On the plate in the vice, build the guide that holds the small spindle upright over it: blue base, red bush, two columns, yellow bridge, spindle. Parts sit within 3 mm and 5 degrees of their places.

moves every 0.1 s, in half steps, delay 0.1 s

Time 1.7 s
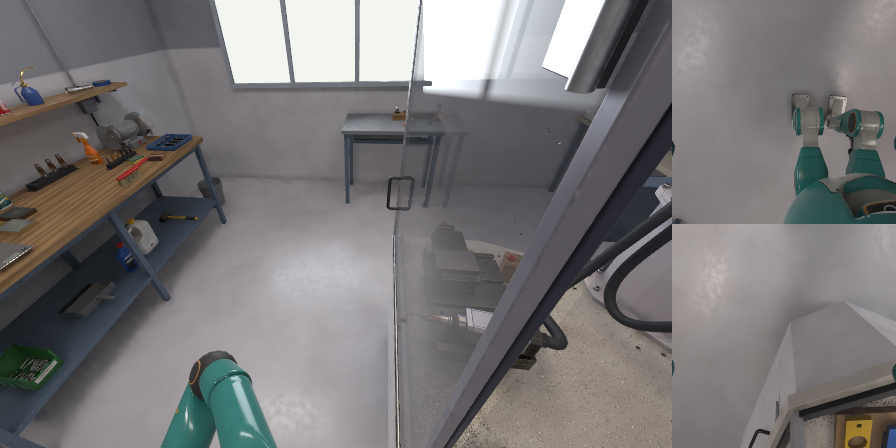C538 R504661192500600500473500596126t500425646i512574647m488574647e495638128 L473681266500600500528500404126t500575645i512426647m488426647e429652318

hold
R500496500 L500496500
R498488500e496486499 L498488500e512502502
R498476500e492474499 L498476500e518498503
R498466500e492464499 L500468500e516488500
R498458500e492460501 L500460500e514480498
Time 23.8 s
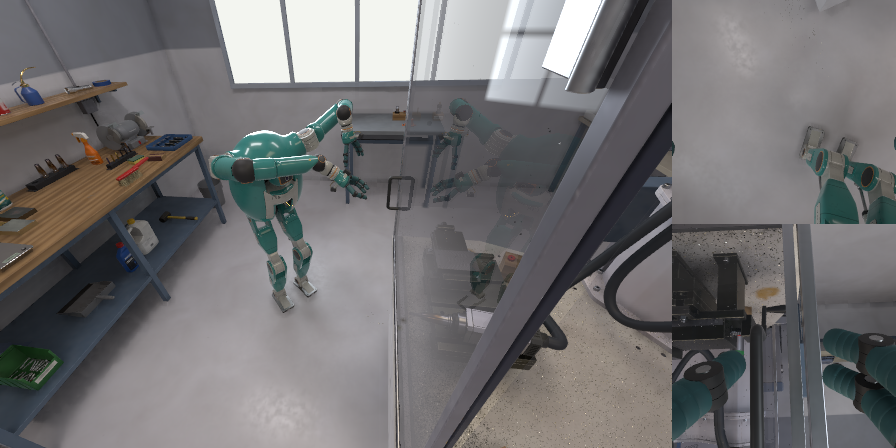C538 R521664511581558489513500599045t500469645i512531646m488531646e410618483 L513663596518597487444500417126t500575645i512426647m488426647e501620676

hold
hold
hold
R517490492499504492500t500502500i500499500m500499500
R537478481498506484500t500508498i500494499m500494499
R555466471495508477500t500503500i500498500m500498500
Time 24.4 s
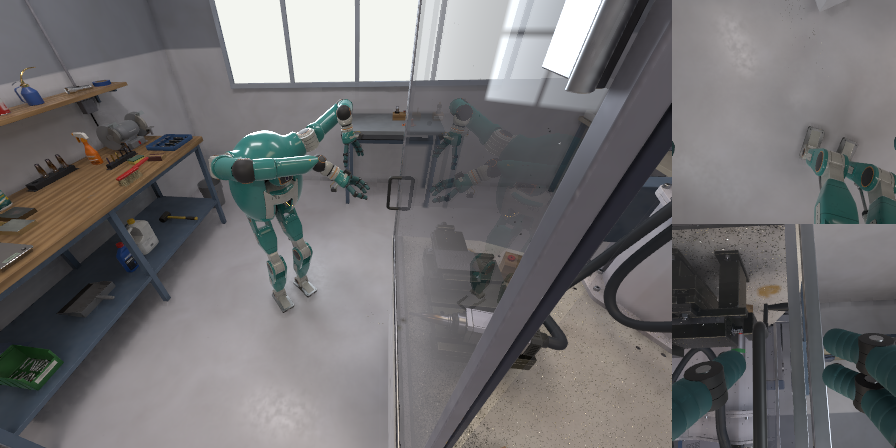C538 R523663510582556488515500599044t500469645i512531646m488531646e410618483 L513663596518597487444500417126t500575645i512426647m488426647e501620676

R566460465494510473500t500509498i500493499m500493499
R572462466494510473500t500497501i500501501m500501501
R571468470495508475500
R566480475498506486500
R559492482i500501500m500501500e538504542
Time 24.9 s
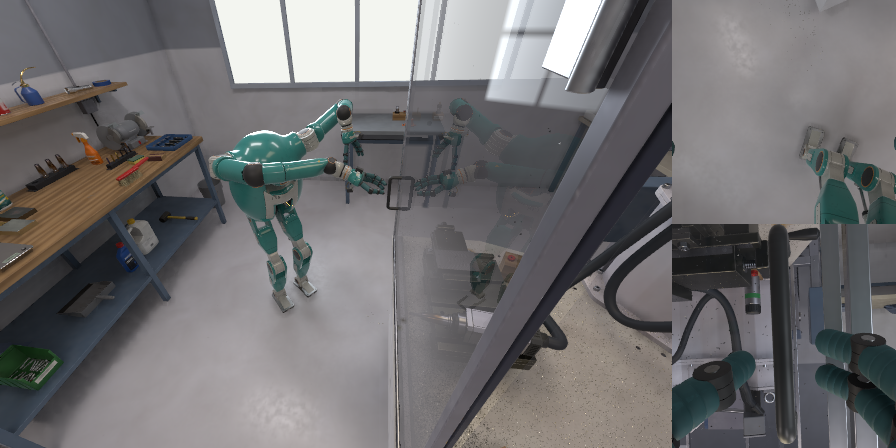C538 R540653501591536479522500597037t500473645i512527647m488527647e418625487 L513663596518597488444500417126t500575645i512426647m488426647e501620676

R548498489
R533500493
R517500494
hold
hold
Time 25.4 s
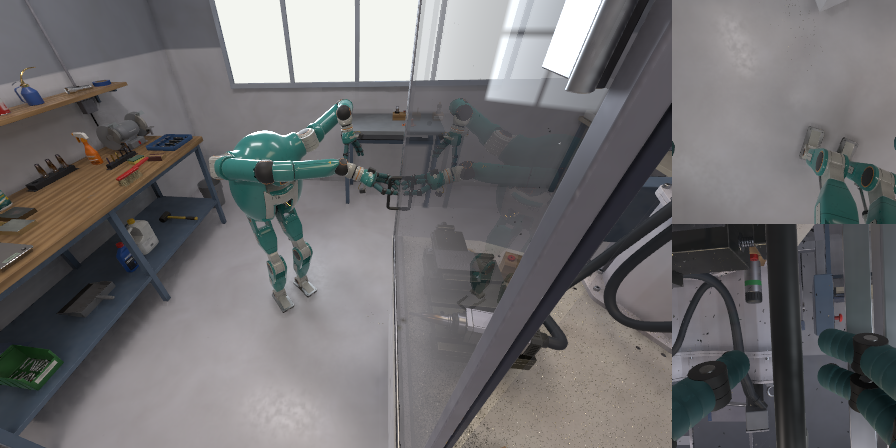C538 R551652498591535478524500597040t500471645i512528647m488528646e425627496 L513663596518597488444500417126t500575645i512426647m488426647e501621676

R502500500t500504500i500496500m500496500
Rt500505500i500495500
Ri500495500m500496500
Rt500505500i500495500m500496500
Rt500505500i500495500m500496500
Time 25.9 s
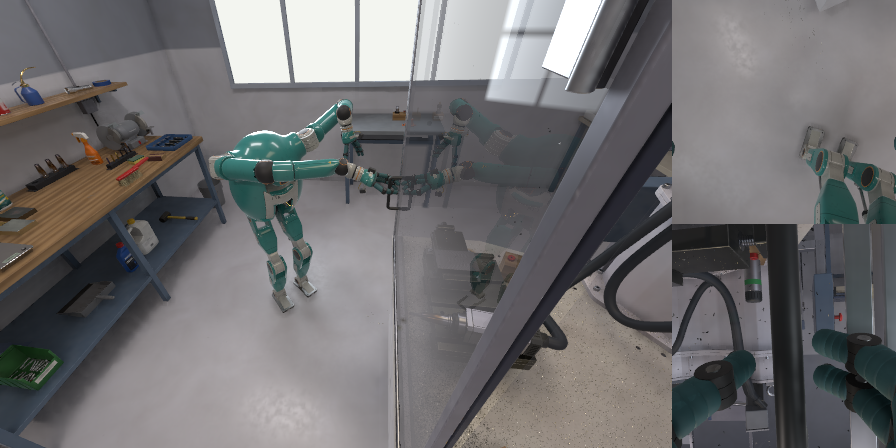C538 R551652498591534478524500597032t500475645i512524647m488525646e425627496 L513663596518597487444500417126t500575645i512426647m488426647e501621676

Rt500505500i500495500m500496500
Rt500505500i500495500m500496500
Rt500505500i500495500m500496500
Rt500505500i500495500m500496500
Rt500505500i500495500m500496500
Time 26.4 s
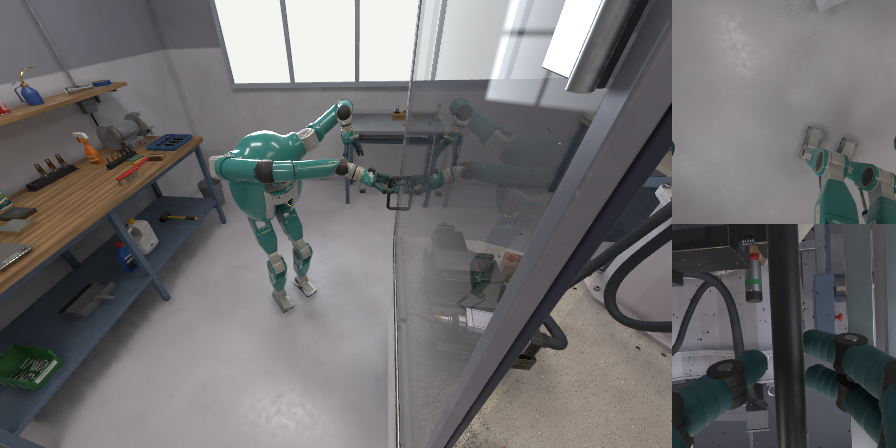C538 R551652498591534478524500597018t500482645i512517647m488519646e425627496 L513663596518597487444500417126t500575645i512426647m488426647e501621676

Rt500505500i500495500m500496500
Rt500505500i500495500m500496500
Rt500505500i500495500m500496500
Rt500505500i500495500m500496500
Rt500505500i500495500m500496500
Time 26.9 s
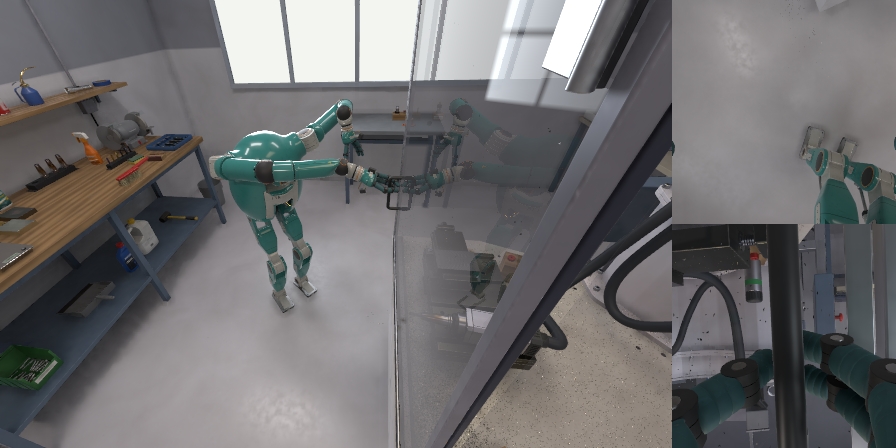C538 R551652498591534478524500597005t500490645i512510647m488513646e425627496 L513663596518597487444500417126t500575645i512426647m488426647e501621676

Ri500496500m500496500
Ri500497500m500496500
Rm500496500
Rm500496500
Ri500498499m500501500
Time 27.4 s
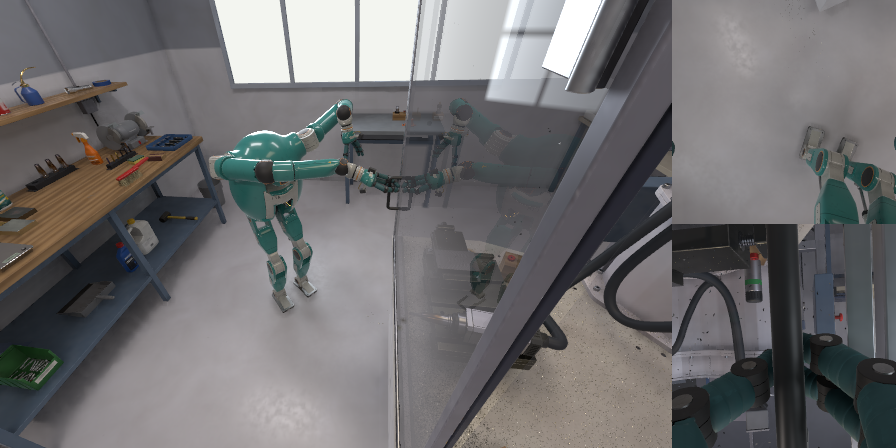C538 R551652498591534478524500597000t500494645i512505647m488508646e425627496 L513663596518597487444500417126t500575645i512426647m488426647e501621676

Rt500507497i500494497m500496498
Rt500515492i500487494m500490495
Rt500523486i500482490m500484492
Rt500516491i500486493m500489495
R500502500t500509496i500492496m500495498
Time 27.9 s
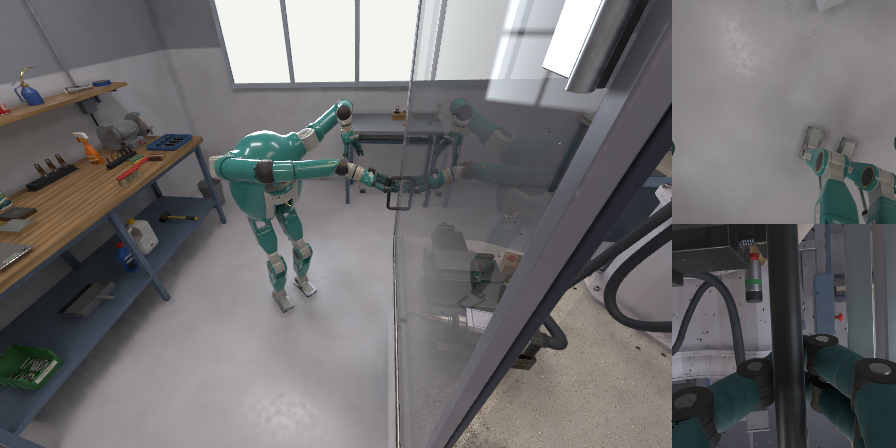C538 R551652498591534478524500597000t500499643i512502646m488504645e425627496 L513663596518597487444500417126t500575645i512426647m488426647e501621676

Rt500501499i500498499m500501500
Rt500498500i500501500m500503501
R500500502
Ri500499500
R492500501
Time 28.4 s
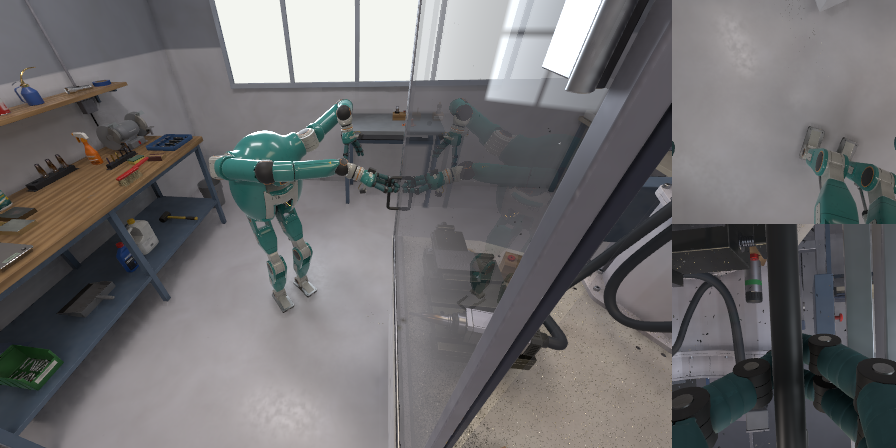C538 R551652498591534478524500597000t500496644i512504646m488506645e425627496 L513663596518597487444500417126t500575645i512426647m488426647e501621676

R475500503500498502500
R455500502501498504500m500499500
R437500503503498507500i500498499
R417500504503498508500t500509495i500488494m500493497
R398500504503498510500t500518490i500477488m500487494
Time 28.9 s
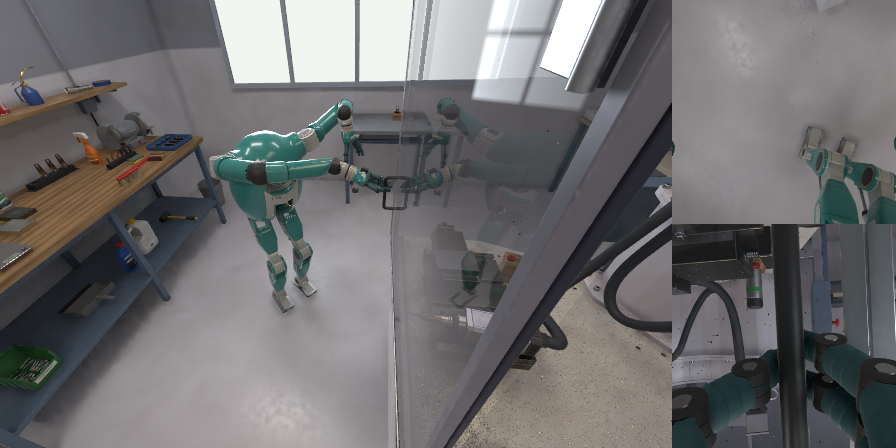C538 R544652499591537479523500597000t500495644i512509649m488506646e419624489 L513664596518598487444500417126t500575645i512426647m488426647e501621676

R393502501503498510500t500521487i500475486m500484492
R395502497503496510500i500478488e424468455
R402502494502496512500t500519489i500483491e422466463
R402500492502496512500e424470469
R402500492503496510500e421474473
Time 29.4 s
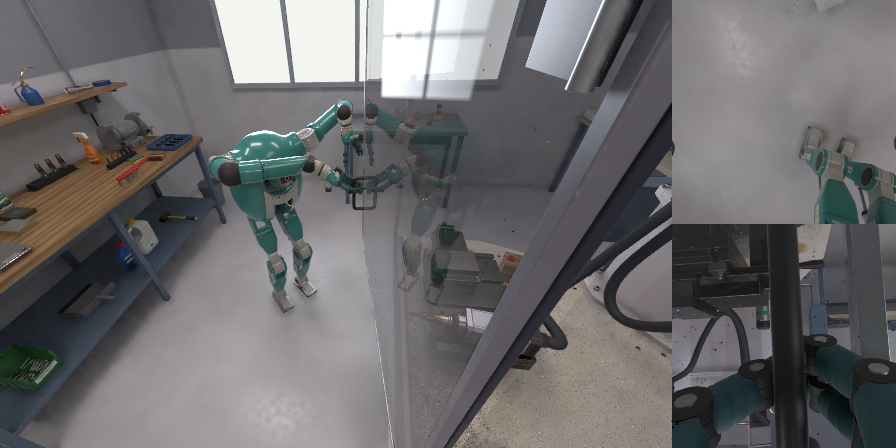C538 R513653499587546482520500598000t500500642i512502646m488503644e399617476 L513663596518597487444500417126t500575645i512426647m488426647e501621676

R401502488503498510500
R401502486502498512500i500482490
R401500484502496512500
R404500480501496510500
R402500478501498510500i500482490
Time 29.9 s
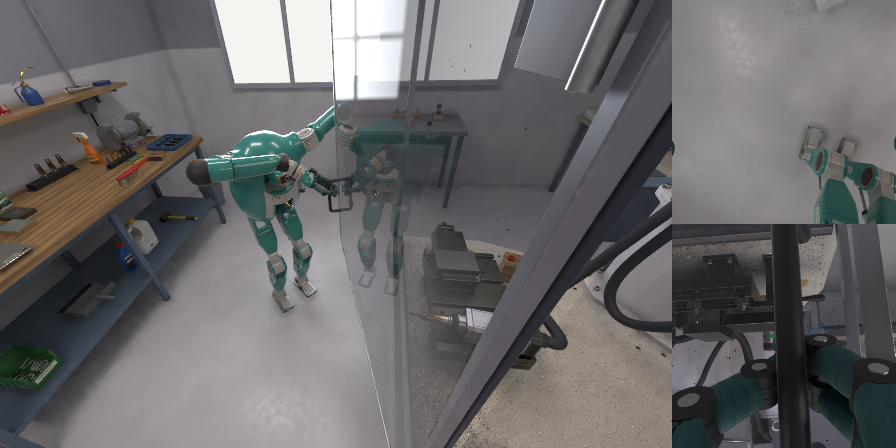C538 R486653495583555486517500599000t500501642i512502646m488503645e376611469 L513663596518597487444500417126t500575645i512426647m488426647e501621676

R402500476501498508500e395490499
R405500472501496504500e390494509
R405500470502496500500
R406502468500496498500t500513493i500486493m500490495
R408498467t500506496i500491496m500495498
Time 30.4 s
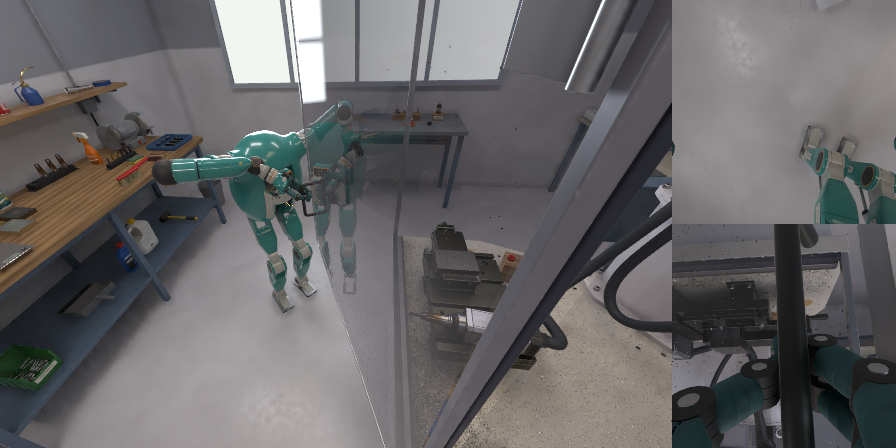C538 R459654489581557488515500599000t500501643i512502646m488503645e346610470 L513664596518598487444500417126t500575645i512426647m488426647e501621676

R406500464500496498500t500498500i500499499m500501500
R409500461501496496500t500497501i500499500m500503501
R411500459499496496500i500499499
R411500457t500498500i500500499
R411500455498496498500t500499500i500498499
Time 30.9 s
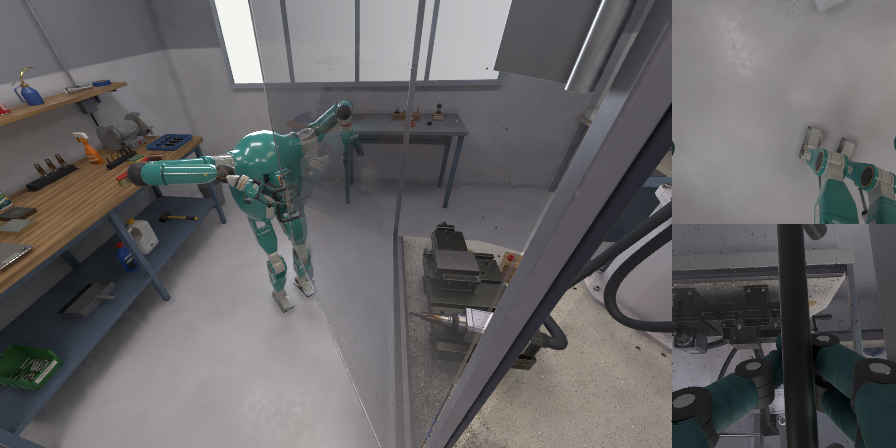C538 R434653478583555490511500599000t500498644i512504647m488506646e314617482 L513663596518597487444500417126t500575645i512426647m488426647e501621676

R412500453
R412498449501496496500e434536565
R415500447501496496500i500498499
R417500446499496496500
R417500444498496500500
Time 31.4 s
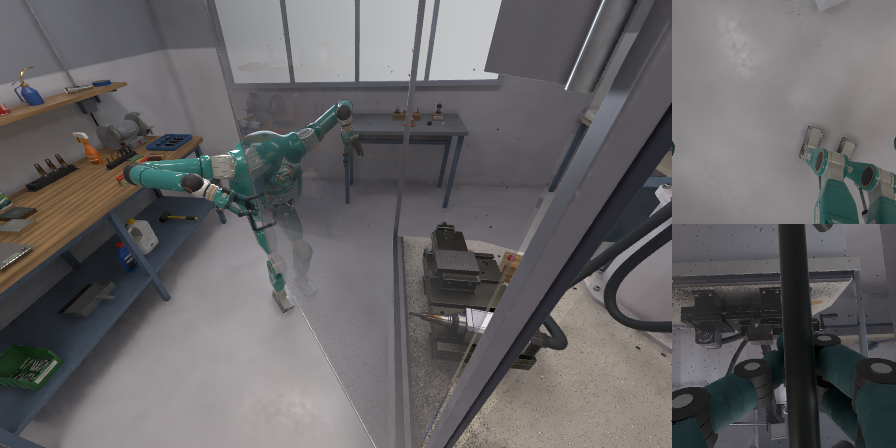C538 R410653465585552493509500600000t500497643i512504647m488506646e294626500 L513663596518597487444500417126t500575645i512426647m488426647e501621676

R417500442m500500501
R422500440499498504500m500499500
R422500438501498508500
R424500435501498510500
R427502433501498510500t500499500e506500489
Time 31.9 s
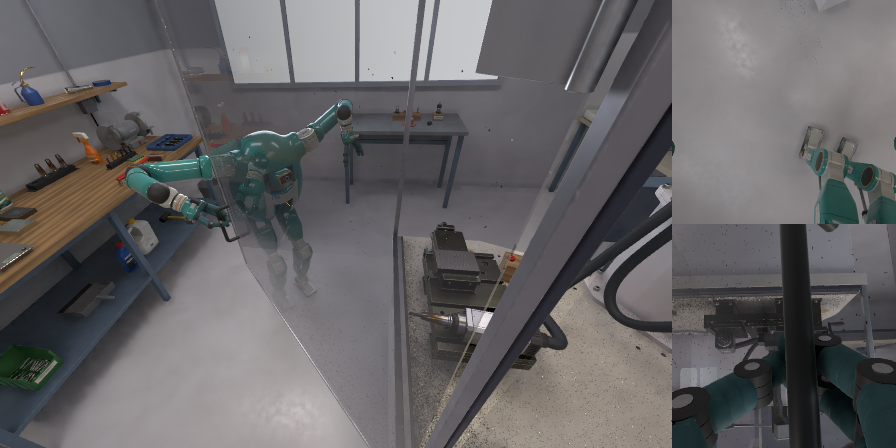C538 R390653451584554494507500600000t500497643i512505647m488506646e289631507 L513663596518597487444500417126t500575645i512426647m488426647e501621676

R429502433501498510500e511500479
R429500431501500510500
R429500429499500510500
R432502428499500510500
R436502426501500510500
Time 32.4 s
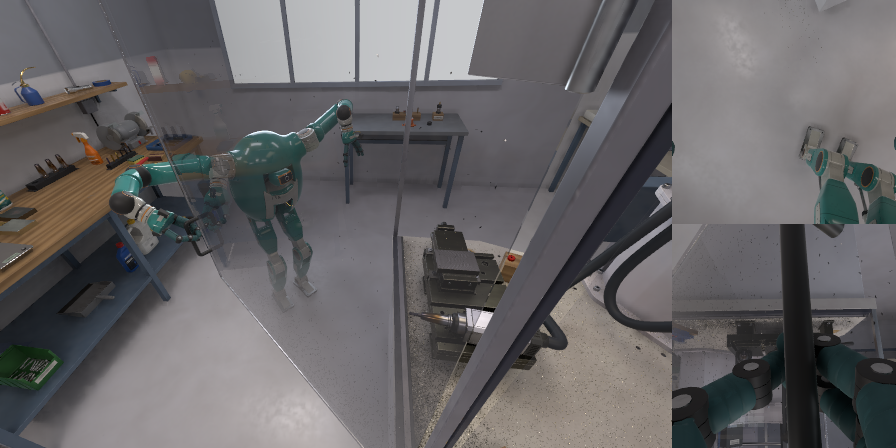C538 R368654431579561496505500600000t500497643i512504647m488506646e292629502 L513663596518597487444500417126t500575645i512426647m488426647e501621676

R440502427501498510500
R447502434499500508500
R456500443499500506500
R466500455499500506500t500499501i500500499
R476500466
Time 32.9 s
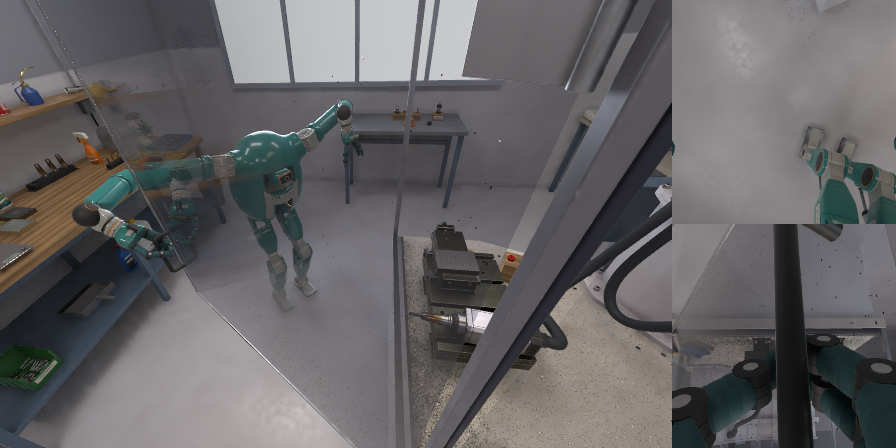C538 R353654413575566497504500600000t500497643i512504646m488506646e303623490 L513663596518597487444500417126t500575645i512426647m488426647e501621676

R485500480499500504500t500499500i500501500
R495500491t500499500
hold
R500500500500502500500
Ri500499500
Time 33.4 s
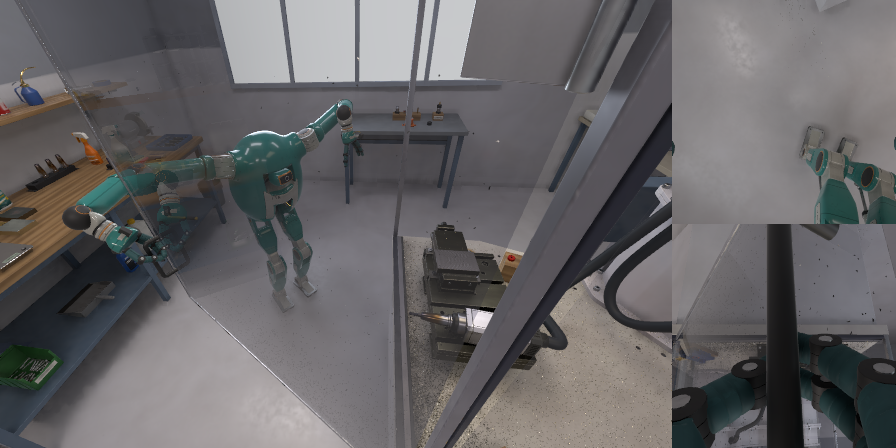C538 R351654410573568497504501600000t500496643i512505646m488505646e308621485 L513663596518597487444500417126t500575645i512426647m488426647e501621676

hold
Rt500497501i500501500m500501500
Rt500490502i500509501m500507501
Rt500482502i500516501m500514501
Rt500482501i500518500m500515500
Ri500512500m500515500
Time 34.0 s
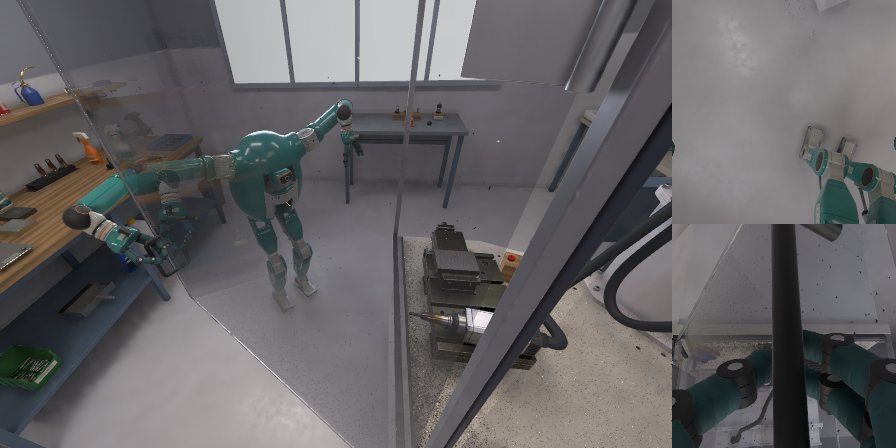C538 R350654410573568497504501600012t500484645i512514647m488512646e307621486 L513663596518597488444500417126t500575645i512426647m488426647e501621676

Rm500511500
Rt500499500m500504500
Rm500500501
hold
R500502500i500499499
Rm500499500
hold
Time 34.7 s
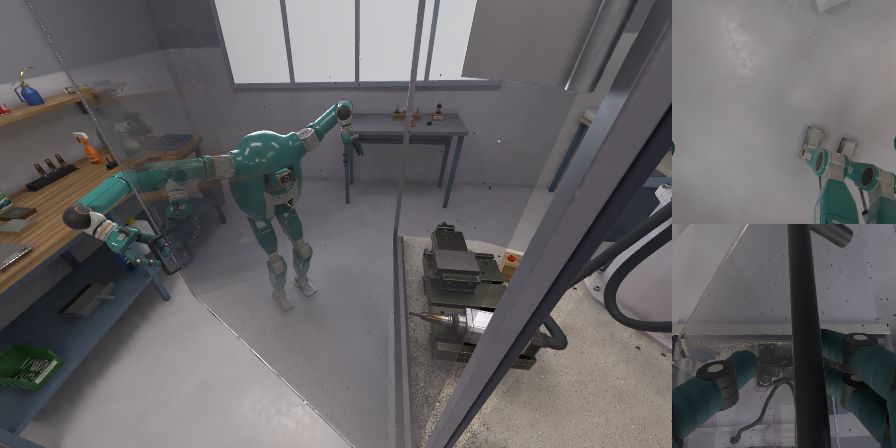C538 R351654410573568497504501600029t500476645i512523647m488523647e307621486 L513663596518597487444500417126t500575645i512426647m488426647e501621676

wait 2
R500502500
hold
R500502500502500498500
Re500506498
hold
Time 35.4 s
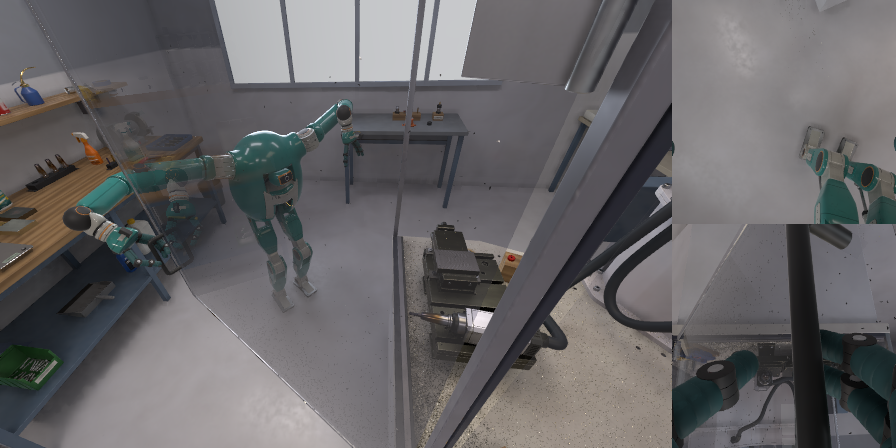C538 R351655410573568497504500600029t500476645i512522646m488522647e308621486 L513663596518597487444500417126t500575645i512426647m488426647e501621676

hold
hold
R500502500
hold
Re498498500
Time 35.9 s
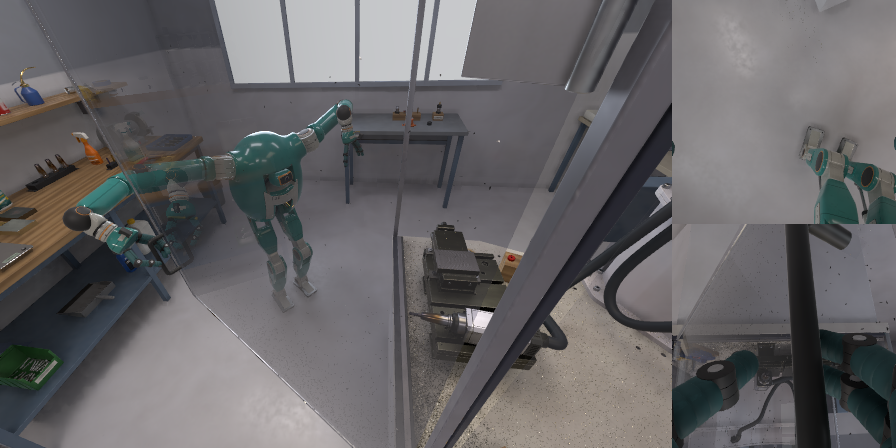C538 R351655410574568497504500600029t500476645i512522646m488522647e308622485 L513663596518597487444500417126t500575645i512426647m488426647e501621676

R498500500e498498502
Re498500500
Re498502500
Re498502502
R498500500e498502502
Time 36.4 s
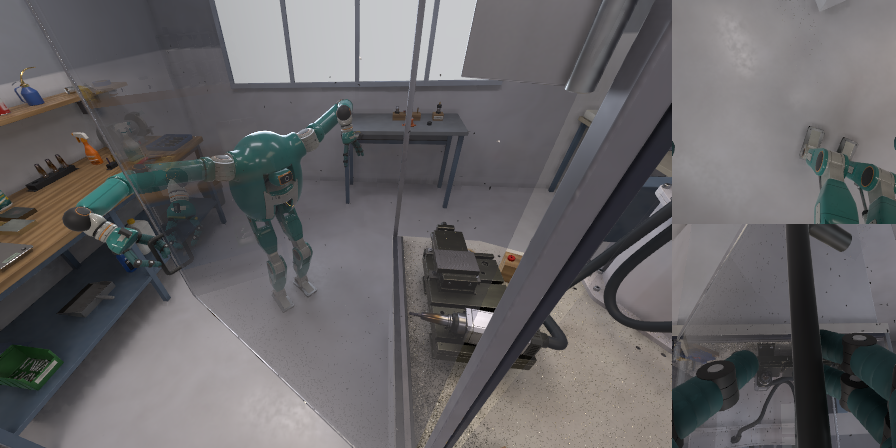C538 R350655410573568497504500600029t500476645i512522646m488522647e307622485 L513663596518598488444500417126t500575645i512426647m488426647e501621676

Re498502500
Re498502502
R500500500e498502502
Re498502502
R498500500e498502502
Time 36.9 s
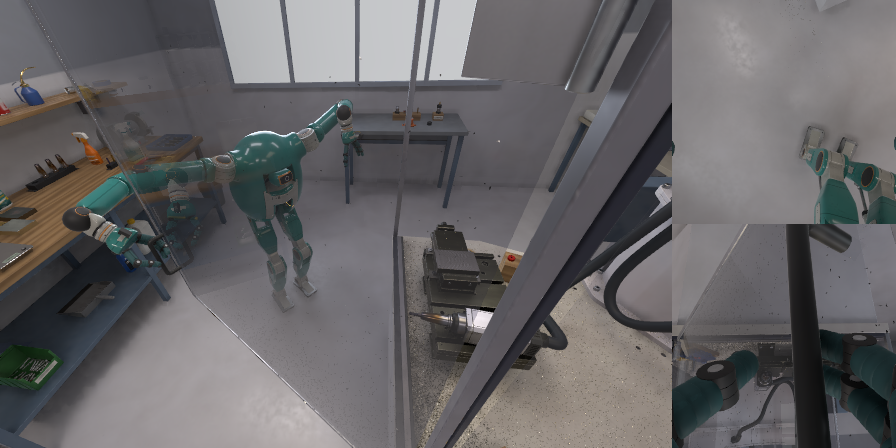C538 R350655410573568497504500600029t500476645i512522646m488522647e307622485 L513663596518597488444500417126t500575645i512426647m488426647e501621676

Re498500502
Re498502502
Re498502502
R500502500e489554494
Re489564492
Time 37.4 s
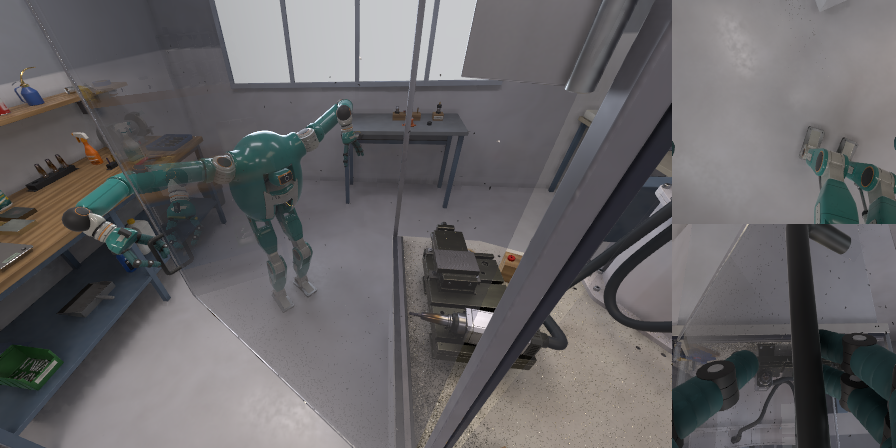C538 R350654410573568497504500600029t500476645i512522646m488522647e307623485 L513663596518597488444500417126t500575645i512426647m488426647e501621676

Re485576492
R479500505i500501501m500501500e478580499
R453494505e475574505
R424502507501510496500e475568507 Le500500500
R401514516504512501500e470560514
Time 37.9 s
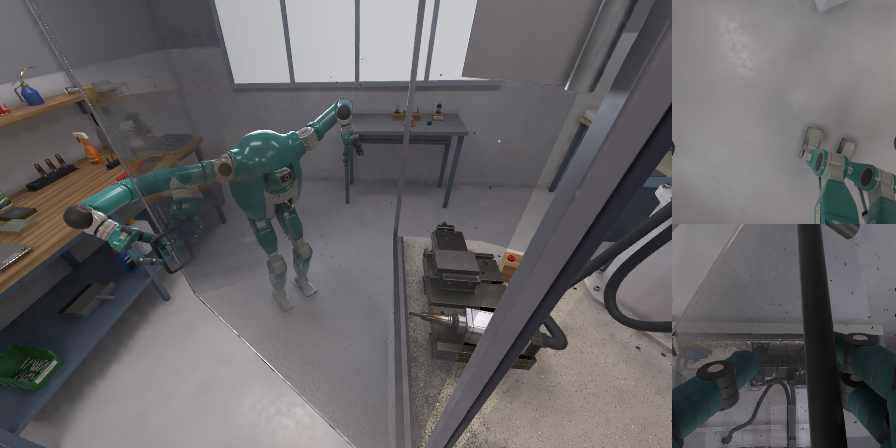C538 R352652410572569498501502600029t500476645i512523647m488523647e307629483 L513663596519597487444500417126t500575645i512426647m488426647e501619676

R393498529503510505500e466536527
R407474543499508508500i500498499e456506538
R438482550500506512500
R461476547500504514500
R469486548504504517500
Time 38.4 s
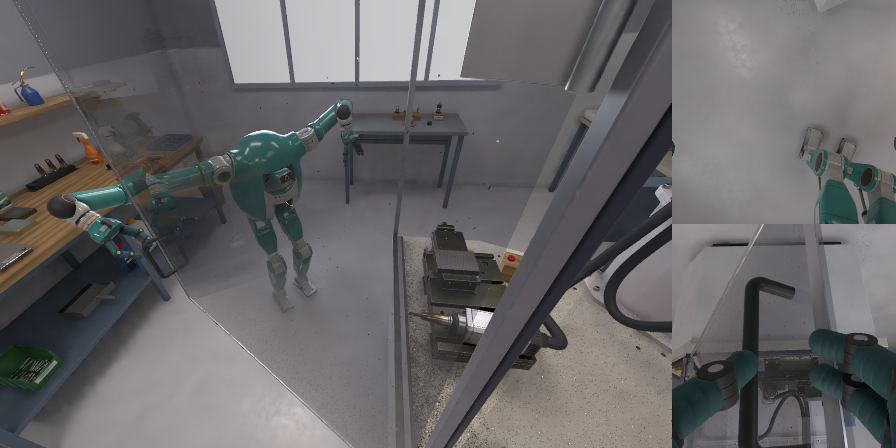C538 R332652419567574494509500600029t500476645i512522647m488523647e298638490 L513663596519597487444500417126t500575645i512426647m488426647e501620676

R468484566503508523500
R472486583504514527500t500494501i500506500m500505500e456522552
R496492582507522523500t500486501i500514500m500514500e455510560
R530502573510528518500t500479500i500522500m500521500e462498555
R562514563512530516500t500475500i500526500m500525500e471486548
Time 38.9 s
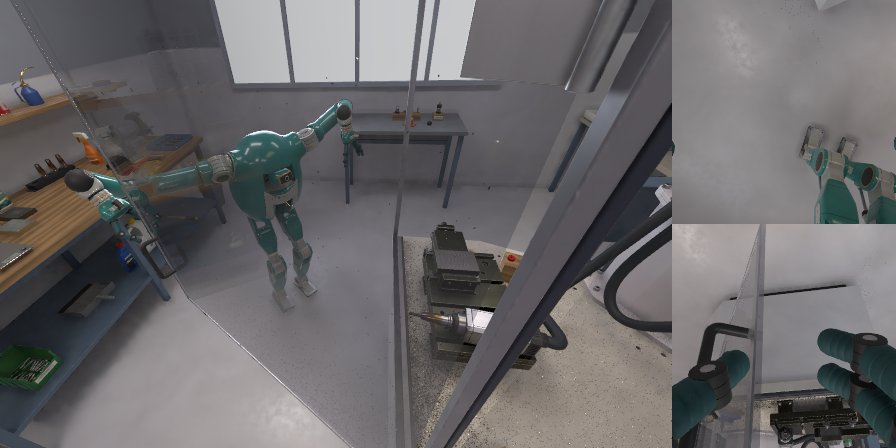C538 R327650437549586489524499597046t500468646i512531647m488531647e288644501 L513663596518598488444500417126t500575645i512426647m488426647e501620676

R580520562512530514500i500519500e478478539
R588524561512530514500e492482517
R591524559512530514500e502482498
R591526559512530514500e510476487
R589526559512530512500e517468478
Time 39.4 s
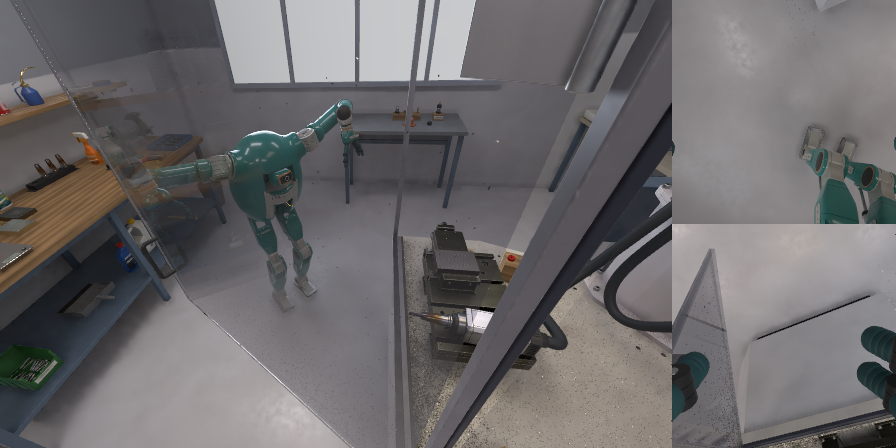C538 R348656454532594485552496586089t500446646i512553647m488552647e283640509 L513663596518598488444500417126t500575645i512426647m488426647e501621676

R589526559512530512500
R589524559512530514500
R587522557512532514500
R583518552512532514500
R578512547512532514500
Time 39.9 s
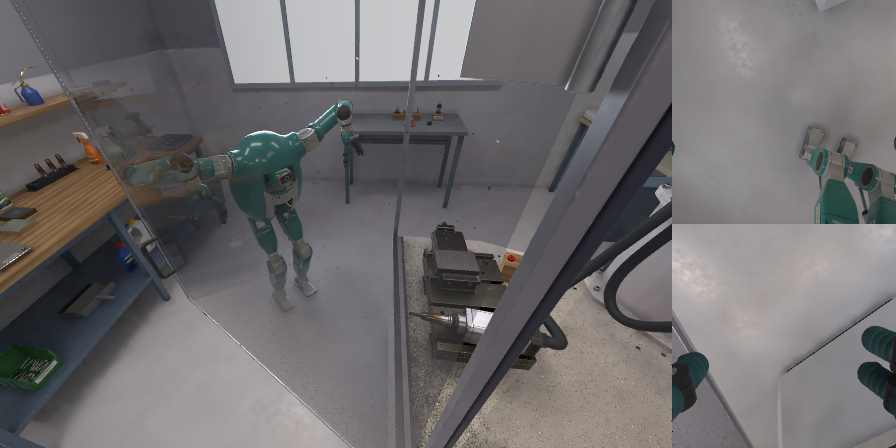C538 R371663470514598488575497566089t500446646i512553647m488552647e292629499 L513663596518597488444500417126t500575645i512426647m488426647e501621676

R575504543512532514500
R581494540511532510500
R587482539510534503500
R587464530510534501500
R580452521510534501500
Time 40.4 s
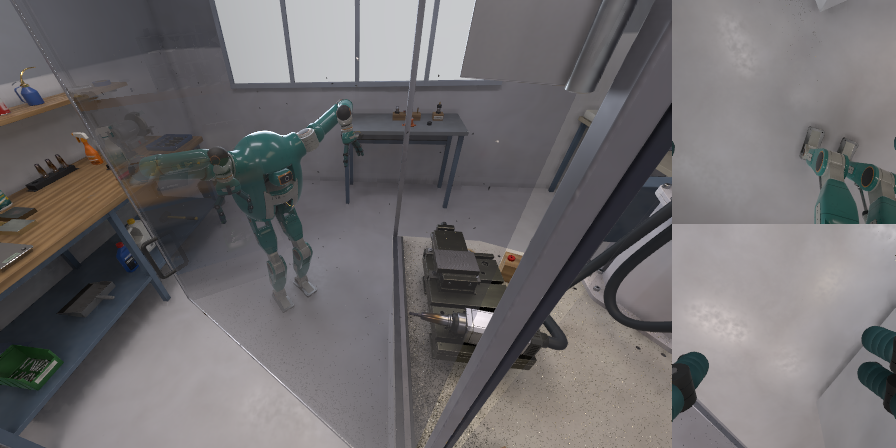C538 R393661482502600495592500540089t500446646i512553647m488552647e314614486 L513663596518597488444500417126t500575645i512426647m488426647e501621676

R563456515508528501500
R545466510506520501500
R521482505
R506496501500502500500
hold
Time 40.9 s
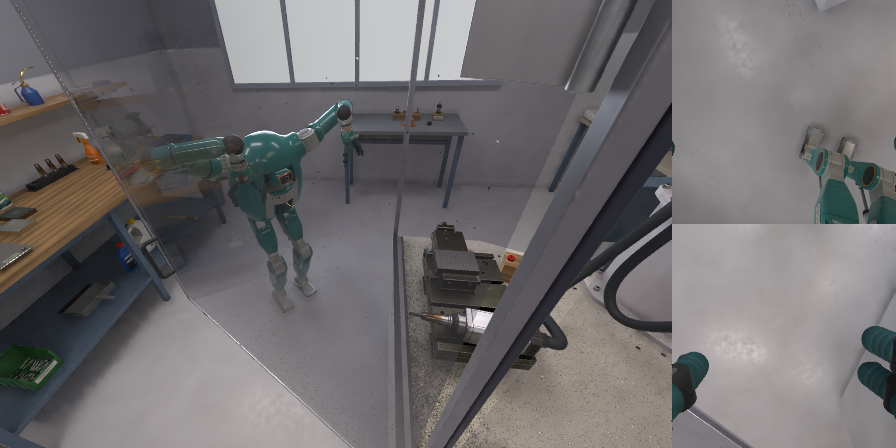C538 R405653485500600500597500522089t500446646i512553647m488552647e331605483 L513663596518597488444500417126t500575645i512426647m488426647e501621676

hold
B501500501
B504500510
B511500525
B518500542
B523501554
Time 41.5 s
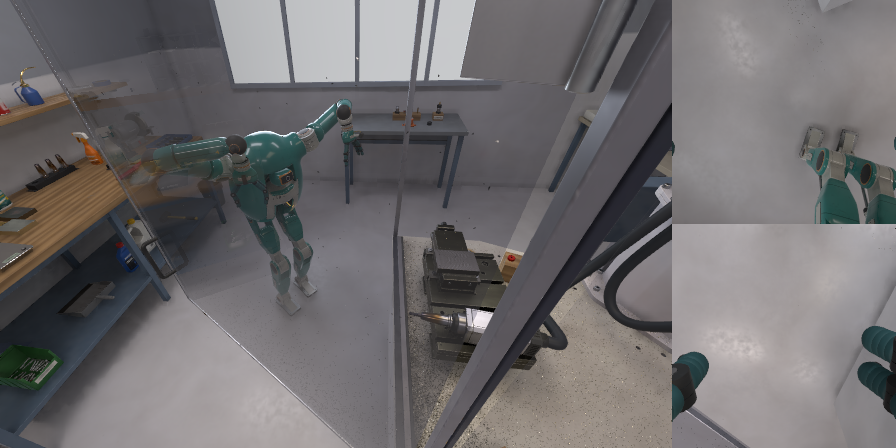C538 R410653484500600499597500526089t500446646i512553647m488552647e336605479 L513663599519597488447500415126t500575645i512426647m488426647e499621678

B527501563
B529501567
B528501566
B526501561
B522501551
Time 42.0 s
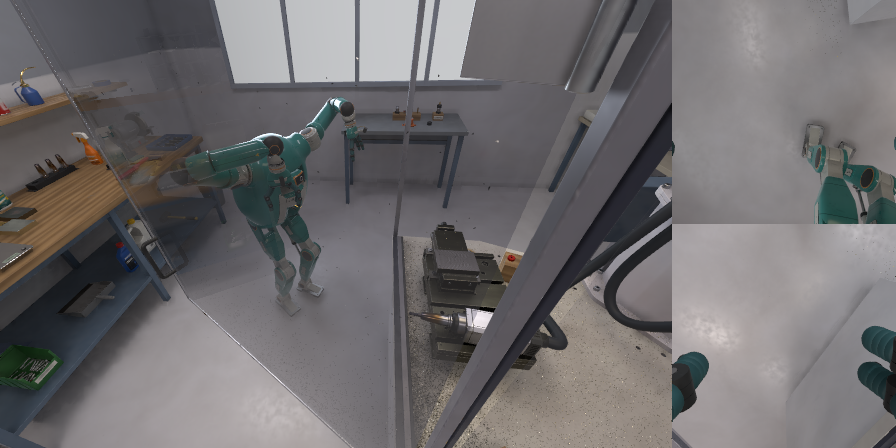C538 R445653479500600500588500548089t500446646i512553647m488552647e373605457 L519663614521597493468500405126t500575645i512426647m488426647e486621689

R498498502 B517501538
B510500523
hold
B501498502
B502495504
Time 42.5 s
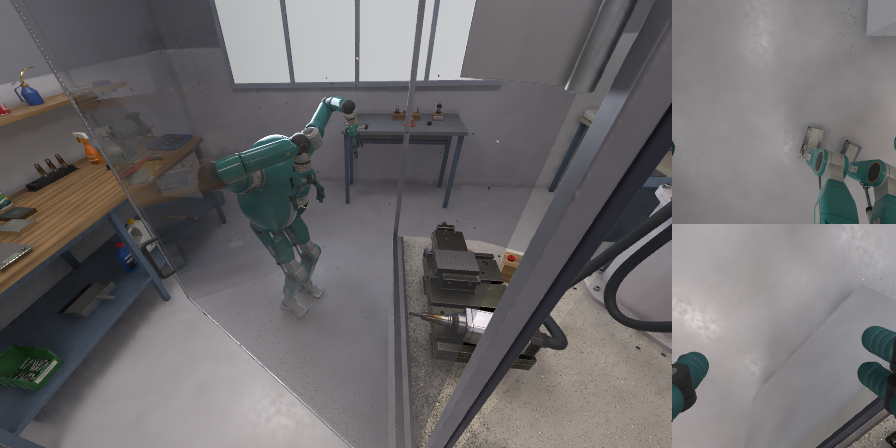C538 R464653480500600500581500558089t500446646i512553647m488552647e395605449 L521664623522598495480500402126t500575645i512426647m488426647e479621693

B505492508
B508489511
B511486514
B513484518
B514481520
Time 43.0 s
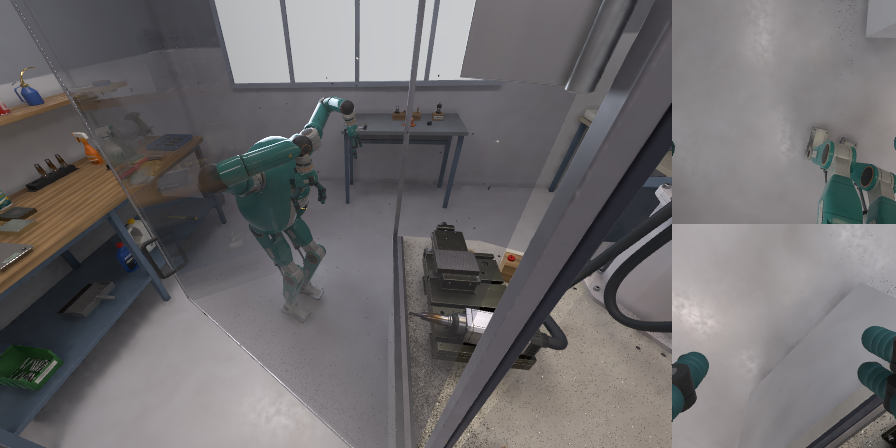C538 R467653476500600499580500561089t500446646i512553647m488552647e400605443 L519663621522597496484500401126t500575645i512426647m488426647e475621690

B515479522
B517476525
B519474527
B521472529
B523471531
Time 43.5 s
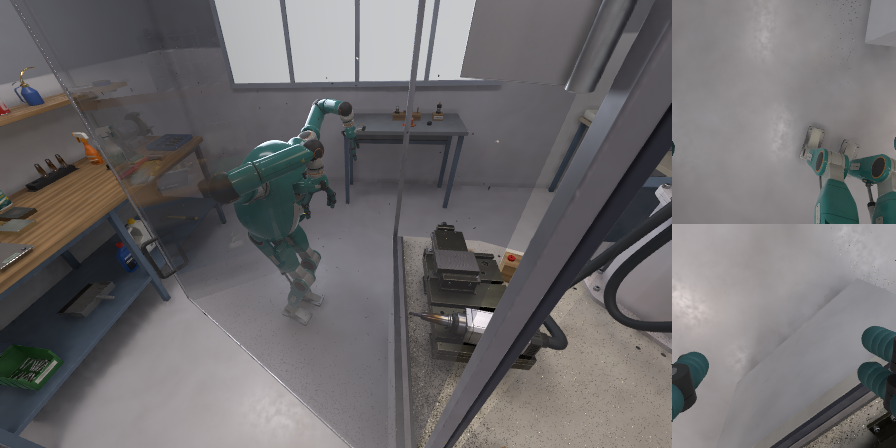C538 R476653467500600499575500567089t500446646i512553647m488552647e414605427 L517663616522597498491500400126t500575645i512426647m488426647e467621680

B524468534
B525467535
B526466536
B527465537
B528463539
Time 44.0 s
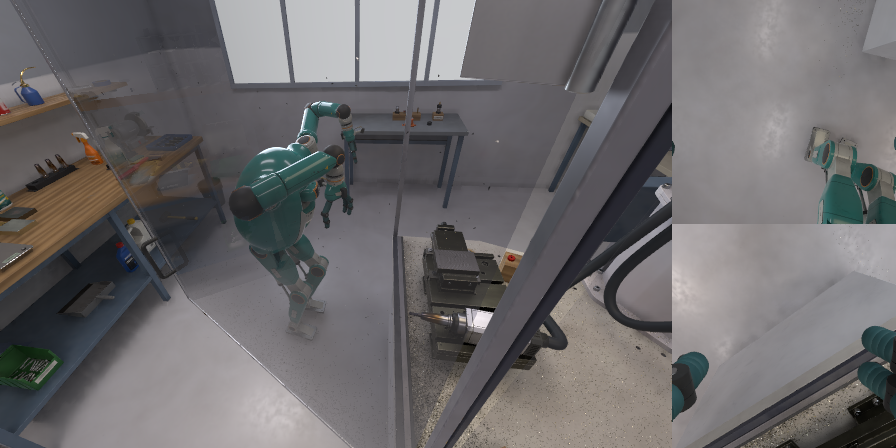C538 R495653453500600500565500576089t500446646i512553647m488552647e436605407 L514663606522597501505500400126t500575645i512426647m488426647e457621664

B528462540
B529462541
B529462541
B529462540
B529462540
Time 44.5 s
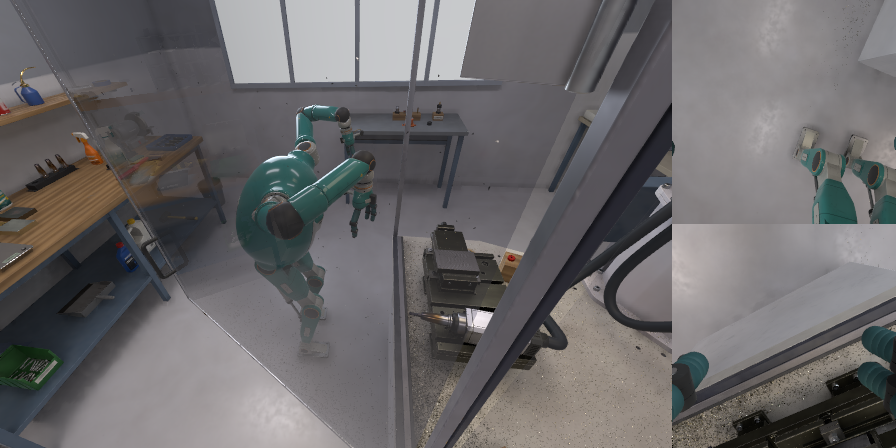C538 R515653442500600500553500584089t500446646i512553647m488552647e466605387 L513663597522597504519500402126t500575645i512426647m488426647e448621644

B529462540
B528462540
B527463539
B527464538
B527466537
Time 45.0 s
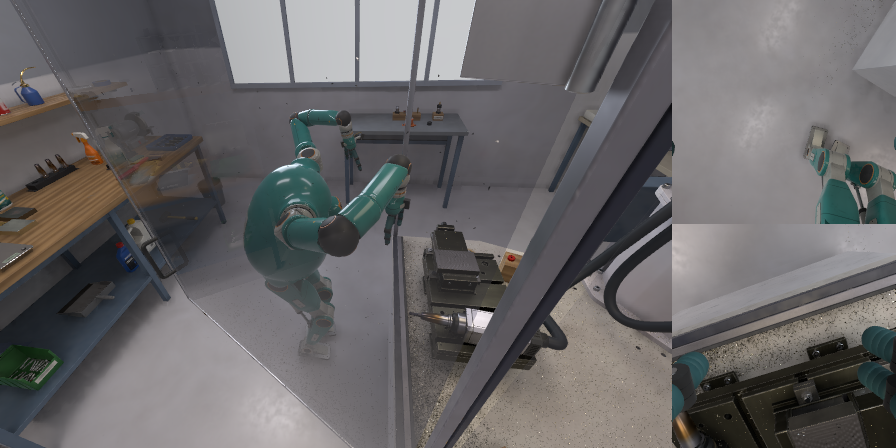C538 R541653432500600500539500592089t500446646i512553647m488552647e499605371 L514663584521597508535500406126t500575645i512426647m488426647e441621622

B525467535
B524468533
B523469532
B521471530
B519474528
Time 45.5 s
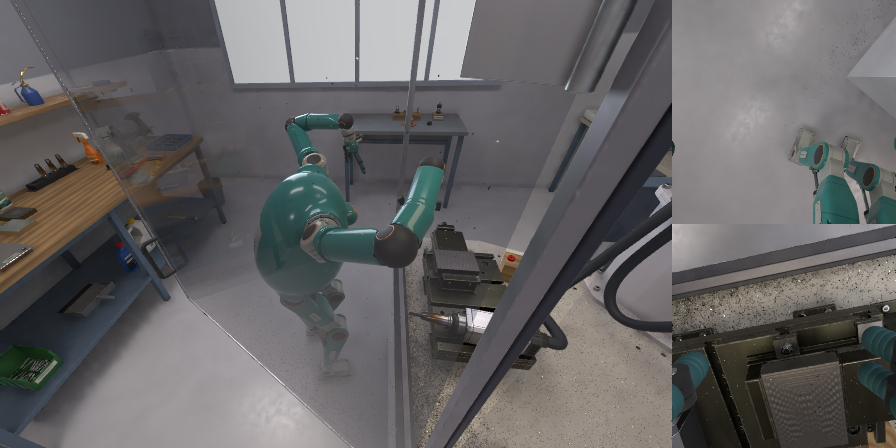C538 R563653428500600500526500597089t500446646i512553647m488552647e529605362 L515663575520597510547500412126t500575645i512426647m488426647e439621603

B518476526
B516478523
B514481520
B512483517
B511486515
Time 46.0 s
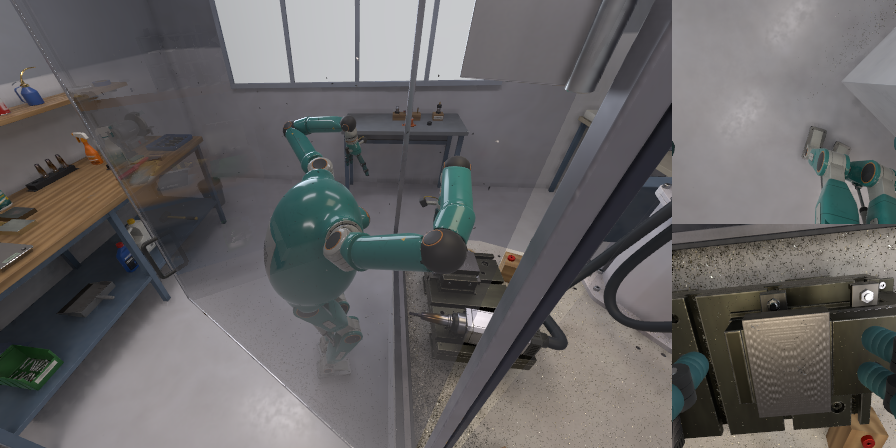C538 R577653427500600500517500598089t500446646i512553647m488552647e551605357 L517663569519597512555500416126t500575645i512426647m488426647e438621589

B509488512
B506491509
B504494506
hold
hold
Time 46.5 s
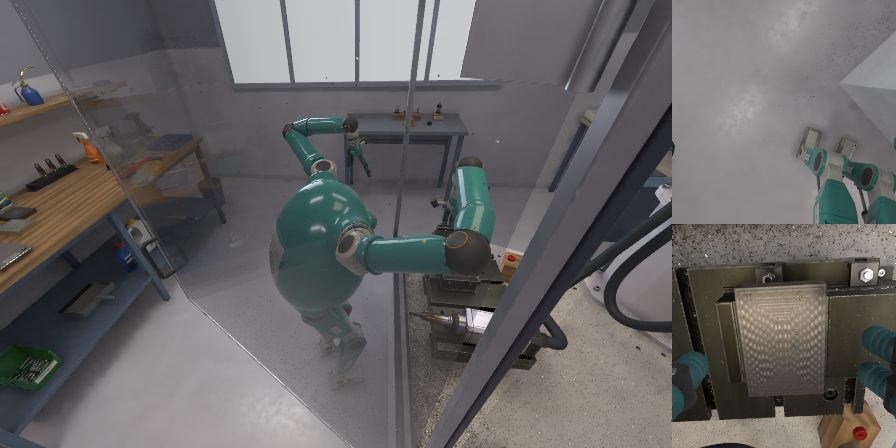C538 R585653427500600500513500599089t500446646i512553647m488552647e561605356 L519663566518597513559500419126t500575645i512426647m488426647e439621583

R500496502
R500476500t500492500i500508500m500509500
R500454498t500484500i500515500m500516500
R500444500t500487500i500515499m500515499
R500446502t500491500i500510499
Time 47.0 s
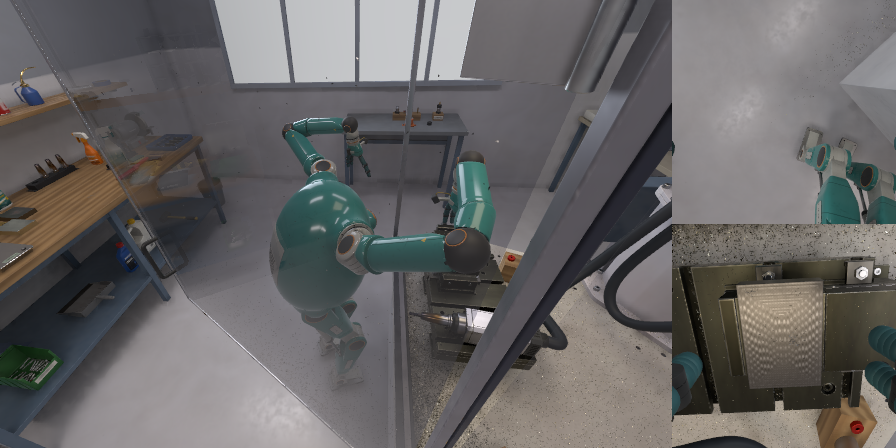C538 R585648427501600500513500599104t500439646i512560647m488560647e561604357 L518663566518597513559500419126t500575645i512426647m488426647e439621583

R500468502t500495499
R500490500m500502500
Rt500499499
hold
hold
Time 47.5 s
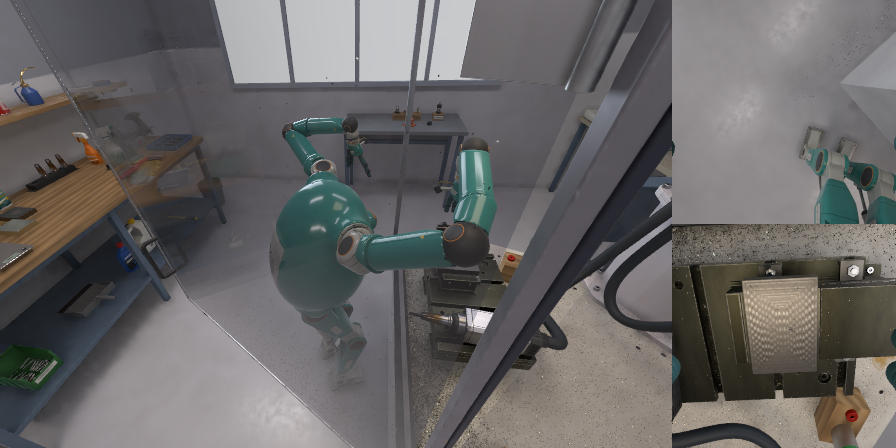C538 R585640427500600500513500599123t500429645i512569646m488569646e561601359 L518663566518597513559500419126t500575645i512426647m488426647e439621583

R507502495502506500500
R527504482506520501500
R554512459510540503500
R581522431513562506500
R600536395515582506500
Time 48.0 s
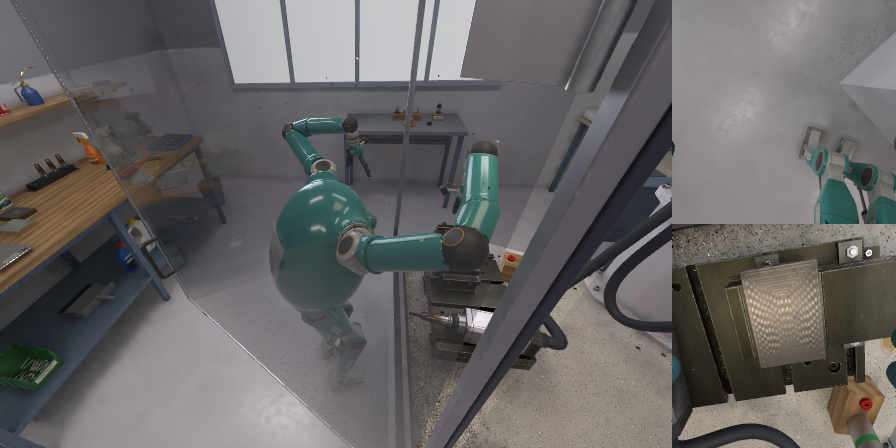C538 R591641423500600504528496596123t500429645i512570646m488570647e560604355 L518663566518597513559500419126t500575645i512426647m488426647e439621583

R607552356513600506500
R603572315511614510500
R582592275508624511500
R549614240502630512500
R501626219496630516500e430562436
